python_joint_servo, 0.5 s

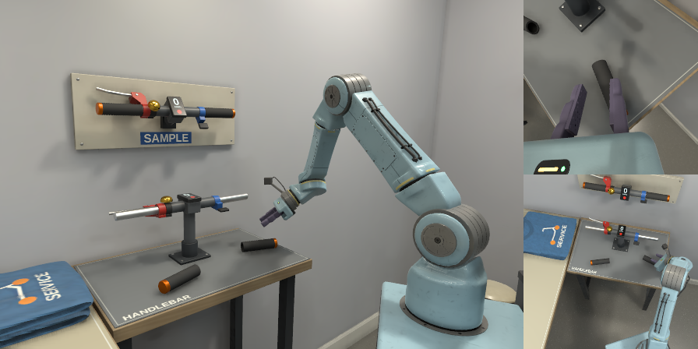R joints 28 39 -15 115 -69 -65 -127, 553 -220 96, 71 37 -61, 47 -88 1, 33. Torso joints 527. Base. Camera 182 775 410, 35 -92 -16, -93 -36 2
arm.servo_j([0.489, 0.676, -0.259, 2.007, -1.197, -1.135, -2.223])
arm.gripper.move(0.033)
torso.move(0.527)
base.move(0.000, 0.000, 0.000)

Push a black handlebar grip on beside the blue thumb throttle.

arm.servo_j([0.567, 0.820, -0.249, 1.839, -1.380, -1.316, -2.189])
